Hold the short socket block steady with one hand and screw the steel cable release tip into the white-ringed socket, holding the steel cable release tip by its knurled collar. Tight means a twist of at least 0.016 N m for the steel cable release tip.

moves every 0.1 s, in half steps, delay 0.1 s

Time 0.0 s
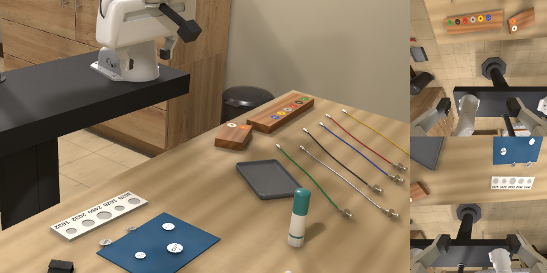C525 R481584503500600500435500424080e374500547 L530568611500600500435500424080e453492701

hold
L498506488500506500500
L497514465500516500500
L496526443500526500500
L496536427500534500500
L495546419500538500500
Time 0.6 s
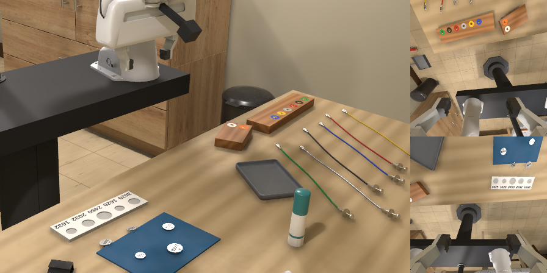C525 R481584503500600500435500424080e374500547 L529572602500600500424500435080e457492697

L495554419500540500500
L494558423498540500500
L494560427498540500500
L495564431498540500500
L495566431498540500500
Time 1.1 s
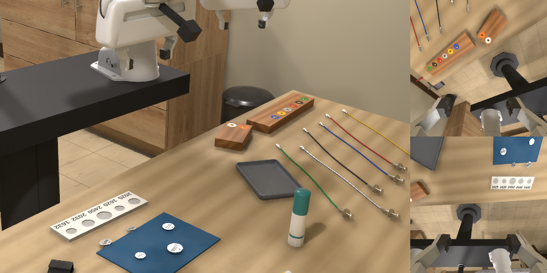C525 R481584503500600500435500424080e374500547 L527588581499600501405500469080e471495680

L497570435498540498500
L496574441498540498500
L495578445498540500500
L495580447498540500500
L496584455498538500500
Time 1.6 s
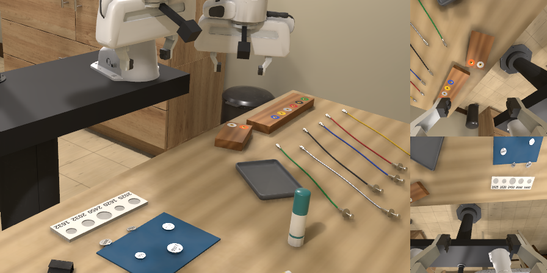C525 R481584503500600500435500424080e374500547 L526608564500600501400500508080e482504663

L497588461498532500500
L500580474498522500500
L500564484
L501538494
L500516498
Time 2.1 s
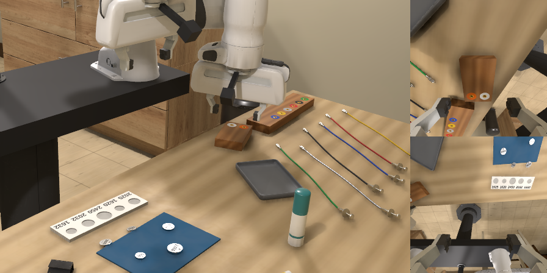C525 R481584503500600500435500424080e374500547 L526629556499600500404499529080e490515651

hold
hold
hold
L500528500
L500554498
L500558500
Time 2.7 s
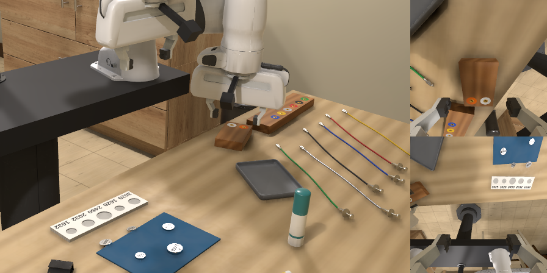C525 R481584503500600500435500424080e374500547 L526631555500600500404500529080e491517649

L500538500500500500496
L500518500
hold
hold
hold
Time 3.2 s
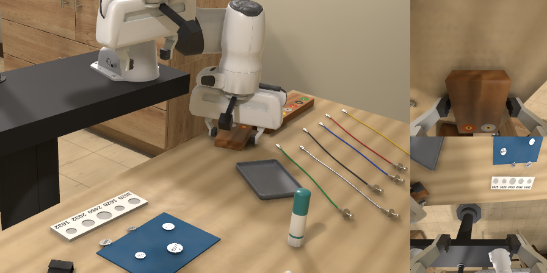C525 R481584503500600500435500424080e374500547 L526641555500600500404500529080e493522646

L500500500500500500496
hold
L500500500500500500496
hold
L500500500500500500496
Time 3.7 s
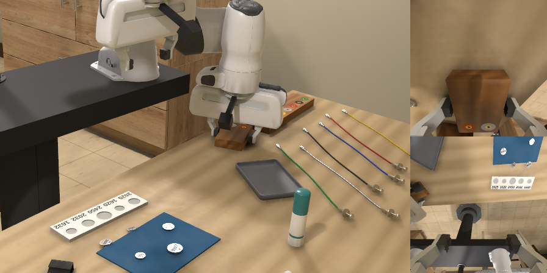C525 R481584503500600500435500424080e374500547 L526641555500600500404500529068e493521646

hold
L500500500500500500496
hold
L500500500500500500496
hold
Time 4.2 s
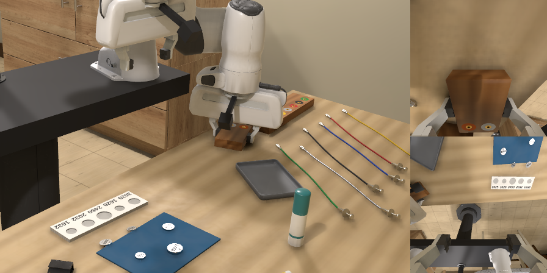C525 R481584503500600500435500424080e374500547 L526641555500600500404500529060e493521646

hold
L500500500500498500500
L498494498500486500500
L499490496500470500500
L497490494500450498500
L497496492500436498500
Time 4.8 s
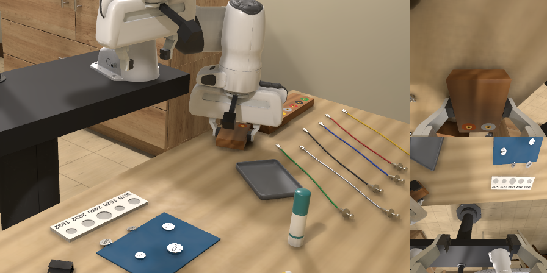C525 R481584503500600500435500424080e374500547 L526640555500600500402500521060e492521645

L497500492500432500500
L497500492500432500500
L497500492500434500500
L495500491500434500500
L497500494500432500500
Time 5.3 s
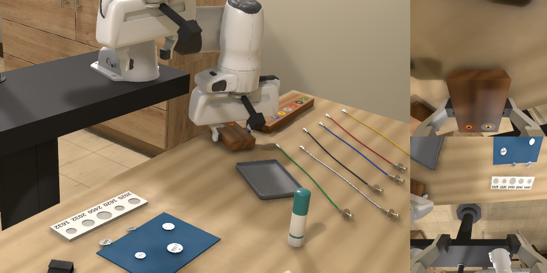C525 R481584503500600500435500424080e374500547 L525639553500600500412500453060e487521642

L497498492500432500500
L497498492500432498500
L497500492500432498500
L497500492500432500500
L497500492500432500500
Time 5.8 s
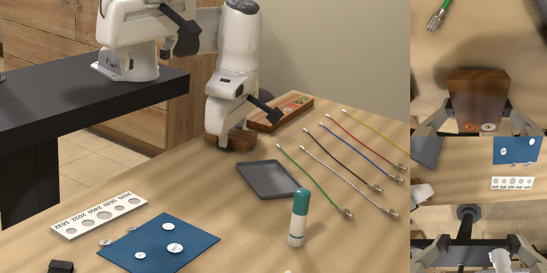C525 R481584503500600500435500424080e374500547 L524639550500600500462500408060e482522639

L497500492500432500500
L497500492500434500500
L499504494500446500500
L499510496500460500520
L498508498500480500500
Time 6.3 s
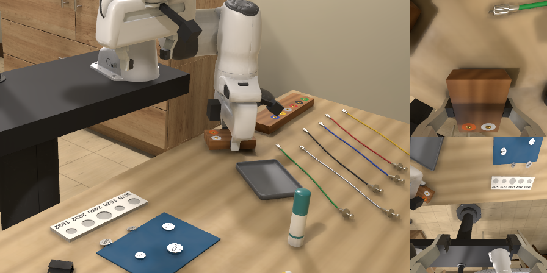C525 R481584503500600500435500424080e374500547 L523640548500600500524500403060e478524636

hold
L500500500500500500500
hold
hold
L500498500
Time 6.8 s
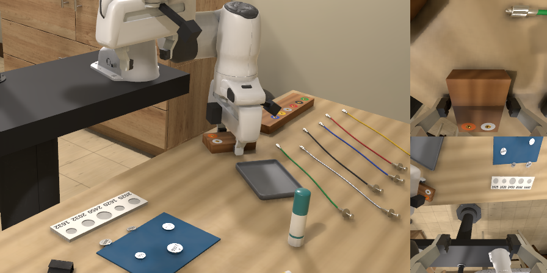C525 R481584503500600500435500424080e374500547 L523641548500600500534500406080e477525636

L500486500
L500470500
L500456500
L498452500
L500468500
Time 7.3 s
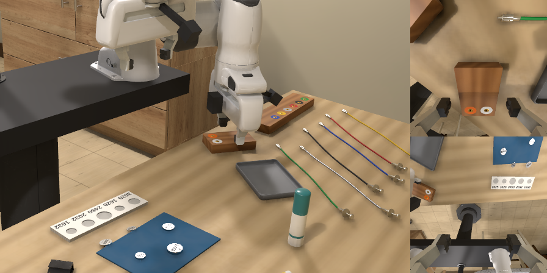C525 R481584503500600500435500424080e374500547 L523633548500600500533500406080e476522638

L500490500
hold
hold
L512496500500514500460
L526492501500530500460
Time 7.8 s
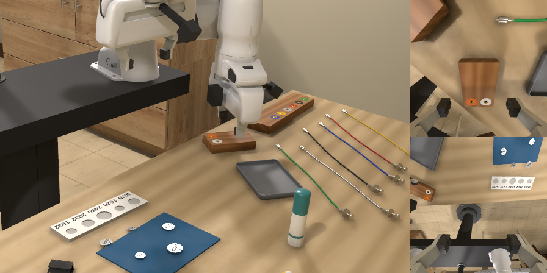C525 R481584503500600500435500424080e374500547 L523631548500600500532500405080e476520639

L538488505500542500460
L544486504500550500500
L550486505500554500460
L550490507500554500470
L550494507500554500500
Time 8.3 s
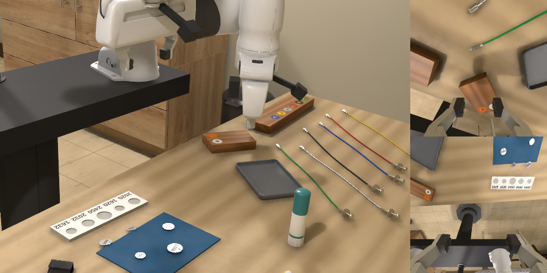C525 R481584503500600500435500424080e374500547 L535627549500600500486500401040e482521641

L550496505500554500500
L552498507500554500500
L550498507500554500500
L550504505500554500500
L550508505500554502500
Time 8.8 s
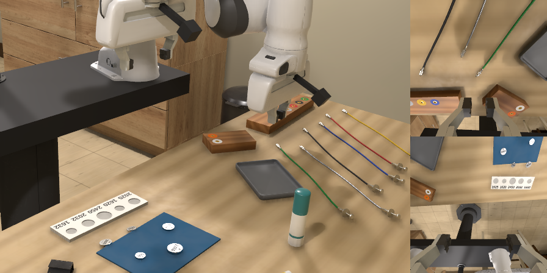C525 R481584503500600500435500424080e374500547 L549627551500600500436501423020e491524642

L548514502500554502500
L544520500498550500500
L533530496498534500500
L525532493500516500500
L513522494
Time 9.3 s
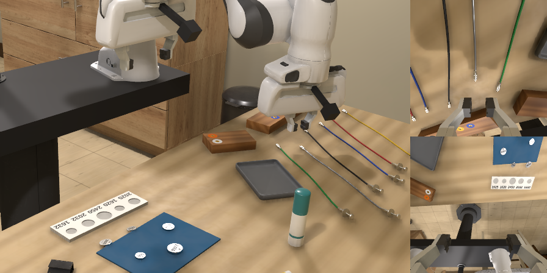C525 R481584503500600500435500424080e374500547 L560632551499600500410500457020e499531642

hold
L500498500
hold
hold
hold
L500512500500502500500
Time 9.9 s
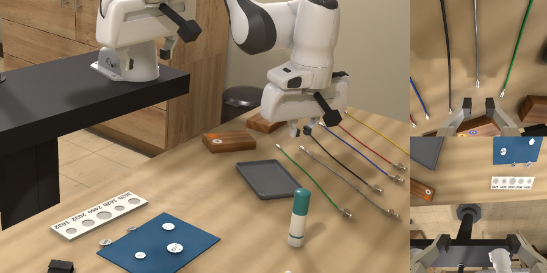C525 R481584503500600500435500424080e374500547 L561634550500600500410500457020e501534641

L500522502
L500528502500502500500
L502524500
L500522500
L500518502
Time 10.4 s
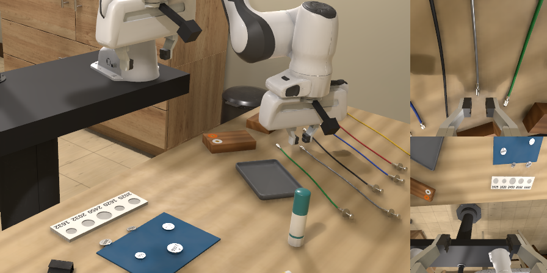C525 R481584503500600500435500424080e374500547 L561639550500600500409500459020e501536640

L500510500
hold
L500504500
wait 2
L502502500
L504500501500500500493
hold
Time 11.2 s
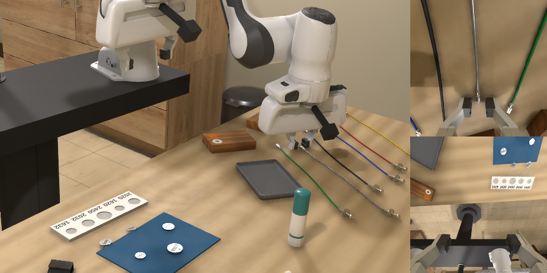C525 R481584503500600500435500424080e374500547 L561642551500600500409500459020e502537639

hold
hold
hold
L500500498500500500496
hold
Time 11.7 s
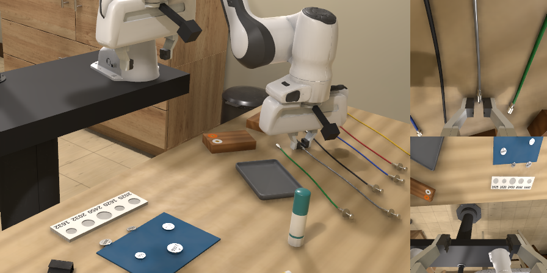C525 R481584503500600500435500424080e374500547 L562641551500600500409500459007e502537639

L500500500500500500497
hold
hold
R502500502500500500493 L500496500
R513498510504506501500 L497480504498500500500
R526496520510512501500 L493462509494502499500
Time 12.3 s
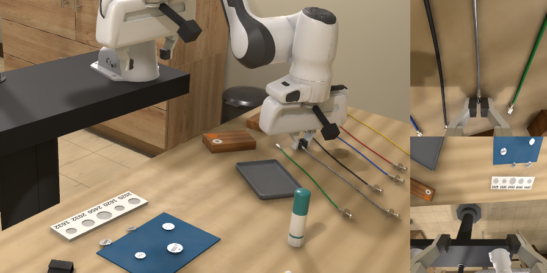C525 R481584503500600500435500424080e374500547 L562641551500600500409500459005e502537639

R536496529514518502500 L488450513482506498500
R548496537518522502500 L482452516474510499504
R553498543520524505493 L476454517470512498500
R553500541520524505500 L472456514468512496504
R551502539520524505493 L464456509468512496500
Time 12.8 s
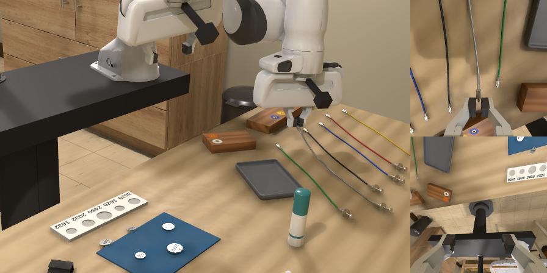C525 R492583512499599514422507438066e383505545 L558629554501598482406495466006e500523649

R551504537519522507500 L461458505468510496504
R551508539519522507493 L458464498468510496500
R551508539519524507500 L456466494469510494500
R551510539519522509493 L455468488469510492500
R550516537519522511500 L454472482469510492500
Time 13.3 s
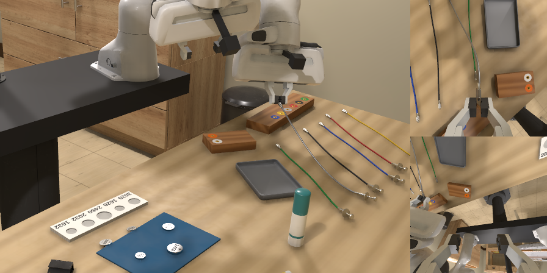C525 R505584522498595530410511457052e394514541 L548619555504589455403492477006e498512661

R550518537521522511493 L453476477469510494500
R550520537521522511500 L455476474469510492500
R548526537519520511493 L456476468467510492500
R544530536518520513500 L456476466467510492500
R542536532517518512493 L466480471473506492500
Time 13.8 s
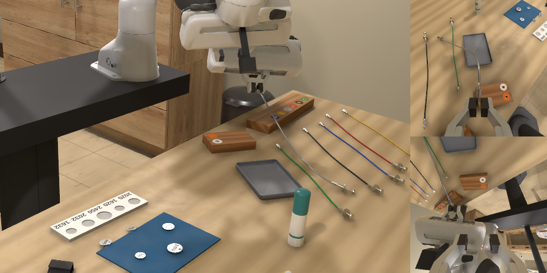C525 R520589534496587549402506482031e407530539 L534610549506570429401497488006e510516669

R536542529513514508500 L475486478478504495500
R523540521508506503500 L486496486488504498500
R512532514 L497500494
R503518504
hold
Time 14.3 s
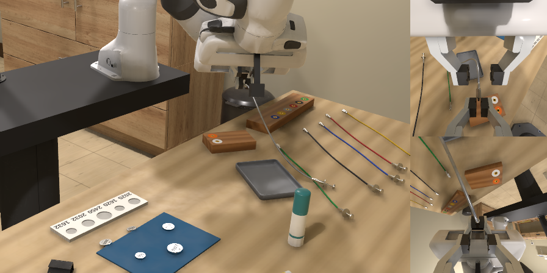C525 R528599541495582557400500492024e415544539 L528607545506558419400500493006e518524671

hold
hold
hold
R500502500508502501500 L498500502498502500500
R498504500516504500500
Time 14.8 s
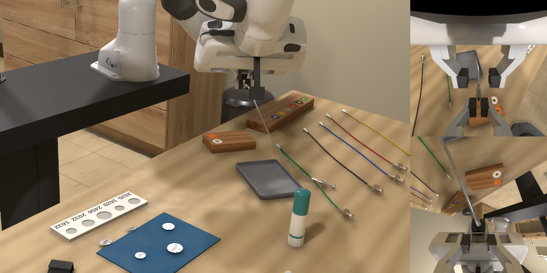C525 R528600541496582557400500492024e415544538 L528607544506558419400500493006e518525671

R494506497524506499500 L498502502500504500500
R494504499528506500500 L496500503500506500500
R494504497530506500500 L497500506498506500500
R494508499532506500500 L496500503498506502500
R494506499532506500500 L496500503498506502500
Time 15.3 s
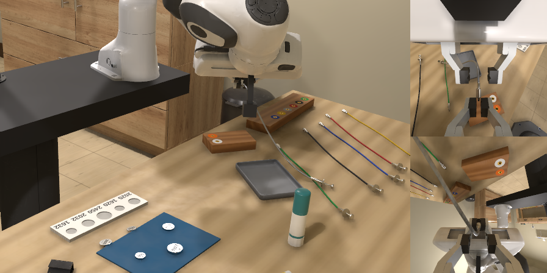C525 R527601540499565576400501498024e414547533 L527607546502557418400500497006e520526673

R496508501532506500500 L495500505498508500500
R494506501532506500500 L495500505498506500500
R494506499530506502500 L496500503500506500500
R496506499526504501500 L496502501500506500500
R498506502520502501500 L497500504
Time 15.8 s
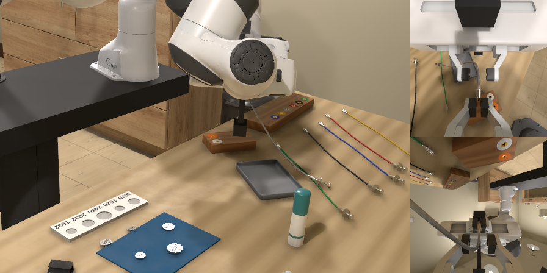C525 R525603540503541591400500504024e413553526 L525607547497556417400500503006e523528676

R498502502510502499500
hold
hold
hold
hold
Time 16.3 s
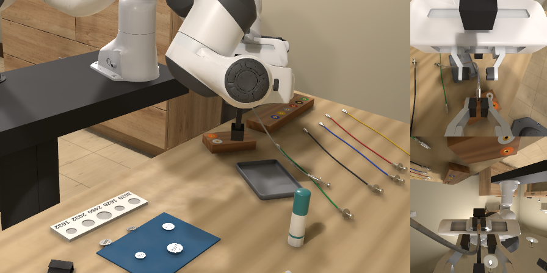C525 R525604541504534594400500505024e412555525 L525607547497556417400500504006e523528677

R500500500
hold
hold
hold
hold
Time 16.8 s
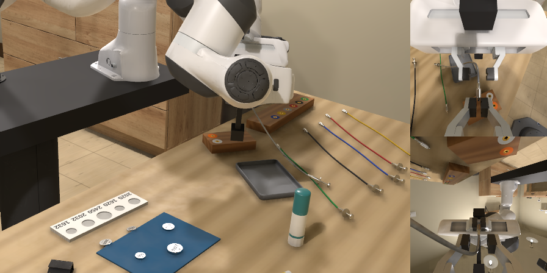C525 R525604541504535594400500505024e412555525 L525607547497556417400500504006e524528677

hold
hold
hold
hold
R501502510502500500500
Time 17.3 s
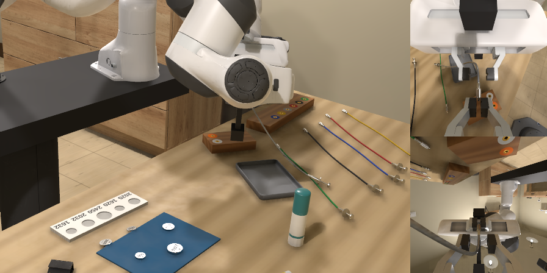C525 R525604541504535594400500505024e412555525 L525607547497556417400500504006e523528677

R501506520
R501506522
R500504514
R499502506
hold
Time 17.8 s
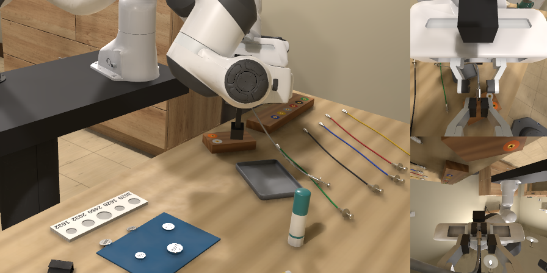C525 R525605545504534594400500505024e412553525 L525607547497556417400500504006e523528677

hold
R500500498500500500496
hold
R500500500
R500500500500500500496
hold
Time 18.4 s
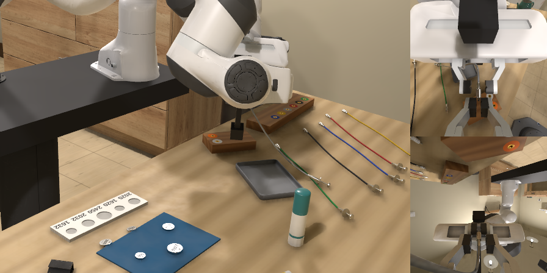C525 R525605545504534594400500505020e412553525 L525607547497556417400500504006e523528677

R500500500500500500496
hold
R500500500500500500497
hold
R500500500500500500497
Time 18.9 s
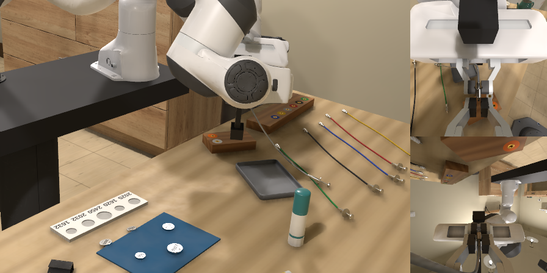C525 R525605545504534594400500505008e412553525 L525607547497556417400500504006e524528677

hold
hold
hold
L500500500500502500500
hold
hold
